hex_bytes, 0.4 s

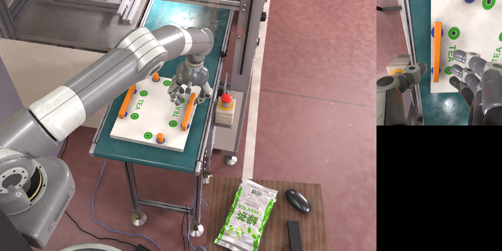R 12 1206 1039, -9 100 1, -97 -9 23, 47, tips 0 -36 175, 30 34 178, 0 34 178, -30 34 178. Base. Camera 1326, 1 80 60, 100 -1 0

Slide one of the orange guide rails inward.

8007F48BF800800800BC18008378098007BC80B8007BC80B8007BC80B800800800
